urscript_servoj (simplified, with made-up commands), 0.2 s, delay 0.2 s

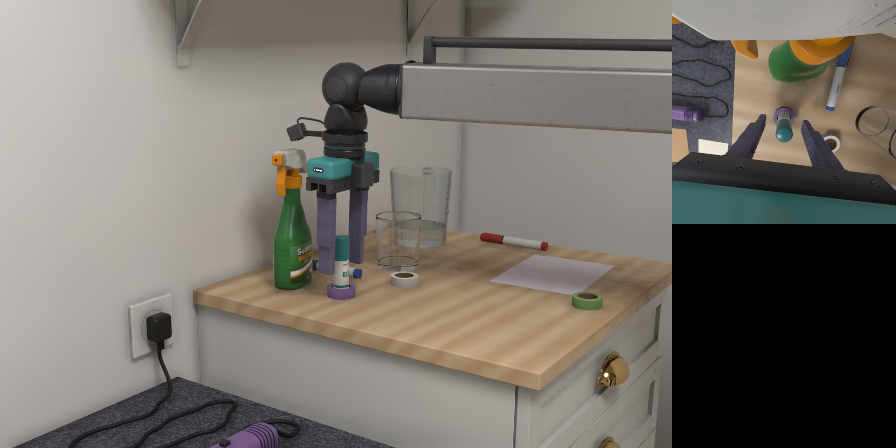R joints -9 91 364 0 -89 9, 931 146 57, 3 0 -100, 0 -100 0, 66. Torso joints 691. Camera 168 1203 408, 58 -79 -22, -81 -59 0
servoj([-0.1657, 1.5809, 0.364, -0.0052, -1.5471, 0.1635])
rq_move(123)
set_torso([0.691])

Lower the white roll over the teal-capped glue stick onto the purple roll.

servoj([-0.1370, 1.6657, 0.354, -0.0019, -1.6356, 0.1346])
